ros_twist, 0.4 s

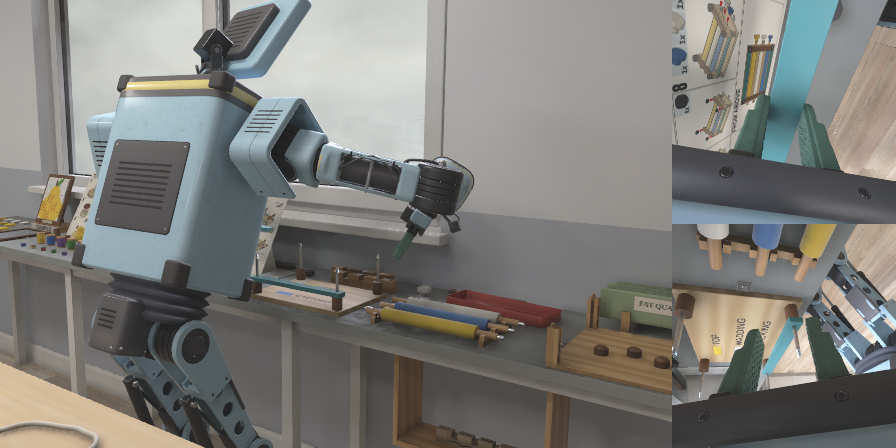R 377 -351 933, -22 46 -86, -90 -43 0, 40. L 411 254 950, -1 1 -100, -100 2 1, 27. Base. Camera -1097 -1169 1274, 81 56 -16, 57 -82 1

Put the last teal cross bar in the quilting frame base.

right_twist: {linear: {x: 0.000, y: 0.000, z: 0.000}, angular: {x: 0.00, y: 0.00, z: 0.00}}
right_gripper: {position: 0.040}
left_twist: {linear: {x: 0.077, y: -0.263, z: 0.000}, angular: {x: 0.00, y: 0.00, z: 0.00}}
left_gripper: {position: 0.000}
cmd_vel: {linear: {x: 0.000, y: 0.000}, angular: {z: 0.000}}
